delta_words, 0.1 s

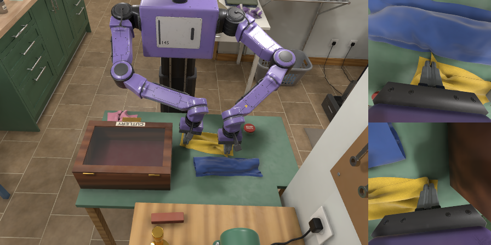R 44 905 727, -17 98 0, -98 -17 0, 2. L 225 916 685, 5 100 0, -100 5 0, 3. Base. Camera 931, 3 73 68, 100 -4 0

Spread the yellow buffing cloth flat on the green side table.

R right 1 up 14 away 3 tipnear 3 tipright 1 close 2 L right 2 up 14 away 9 tipnear 3 tipleft 1 open 1 B500500500
